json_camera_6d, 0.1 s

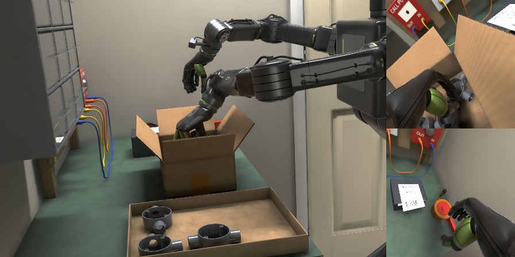R 11 -136 1573, 9 97 24, -72 -10 69, 50, tips 15 14 124, 21 79 125, 4 79 125, -12 80 122, -28 82 109. L -5 68 1332, 8 97 24, 98 -12 17, 27, tips 15 -26 125, 24 -68 126, 7 -68 125, -10 -42 59, -21 -39 53. Base. Camera 450, -8 -97 -24
{"right": {"position": [0.011, -0.136, 1.573], "rotation": [-0.689, 0.233, -0.686, -0.719, -0.103, 0.687], "gripper": 0.050, "thumb": [0.015, 0.014, 0.124], "index": [0.021, 0.079, 0.125], "middle": [0.004, 0.079, 0.125], "ring": [-0.012, 0.080, 0.122], "little": [-0.028, 0.082, 0.109]}, "left": {"position": [-0.005, 0.068, 1.332], "rotation": [-0.190, -0.223, 0.956, 0.979, -0.120, 0.166], "gripper": 0.027, "thumb": [0.015, -0.026, 0.125], "index": [0.024, -0.068, 0.126], "middle": [0.007, -0.068, 0.125], "ring": [-0.010, -0.042, 0.059], "little": [-0.021, -0.039, 0.053]}, "base": [0.000, 0.000, 0.000]}

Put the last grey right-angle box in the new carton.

{"right": {"position": [0.011, -0.136, 1.573], "rotation": [-0.689, 0.234, -0.686, -0.719, -0.104, 0.687], "gripper": 0.050, "thumb": [0.015, 0.014, 0.124], "index": [0.021, 0.079, 0.125], "middle": [0.004, 0.080, 0.125], "ring": [-0.012, 0.080, 0.122], "little": [-0.027, 0.082, 0.109]}, "left": {"position": [-0.012, 0.042, 1.289], "rotation": [-0.145, -0.227, 0.963, 0.986, -0.110, 0.123], "gripper": 0.033, "thumb": [0.015, -0.022, 0.125], "index": [0.024, -0.071, 0.126], "middle": [0.007, -0.071, 0.125], "ring": [-0.010, -0.040, 0.064], "little": [-0.021, -0.039, 0.056]}, "base": [0.000, 0.000, 0.000]}
